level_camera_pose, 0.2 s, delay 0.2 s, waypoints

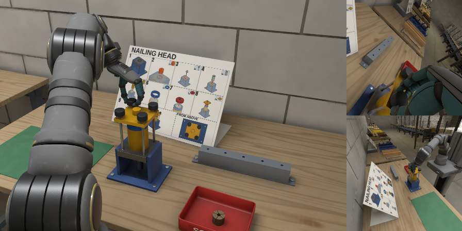R -114 385 806, 0 100 0, 86 0 -51, 20, tips 11 22 105, 20 55 105, 5 55 105. Base. Camera 605, 0 47 88, 100 0 0
R471596451500600500586500449020t500500500i500500500m500500500 B500500500

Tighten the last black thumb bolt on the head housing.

R471596451500600500573500431006t505517495i499490497m500493497
